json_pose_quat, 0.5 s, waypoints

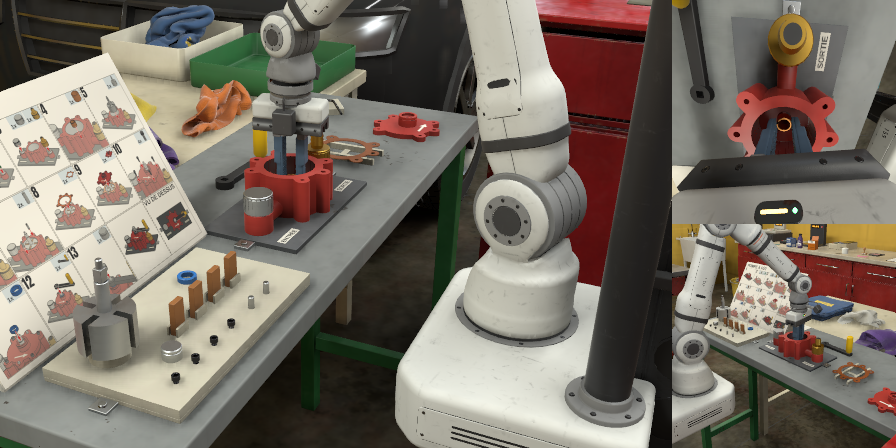R 461 -120 44, 0 0 -100, -99 -15 0, 20. Camera -94 989 558, 35 -83 -44, -92 -40 1
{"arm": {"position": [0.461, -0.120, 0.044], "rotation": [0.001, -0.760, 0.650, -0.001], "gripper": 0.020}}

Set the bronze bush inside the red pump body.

{"arm": {"position": [0.461, -0.120, 0.039], "rotation": [0.001, -0.757, 0.653, -0.001], "gripper": 0.000}}
